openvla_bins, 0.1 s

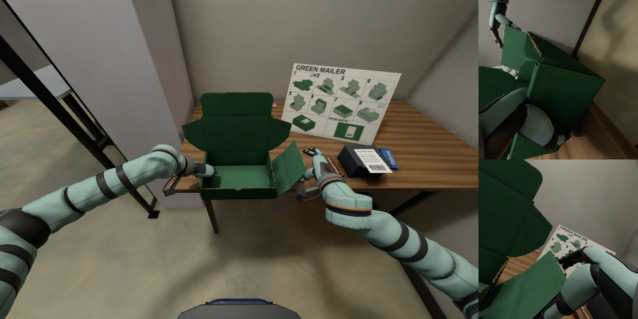R 200 21 506, -20 10 97, 31 -94 16, 81, tips 13 -8 103, 18 90 104, 4 89 105. L -117 64 598, -7 31 95, -99 8 -10, 6, tips 11 -25 103, 18 -42 105, 3 -45 104. Base. Head 0 34. Camera 1279, 0 -68 -73

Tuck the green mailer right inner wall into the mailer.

122 130 128 121 120 123 255 128 128 128 128 128 128 128 128 128 128 128 128 128 128 128 1 128 128 128 128 128 128 128 128 128 128 128 128 128 128
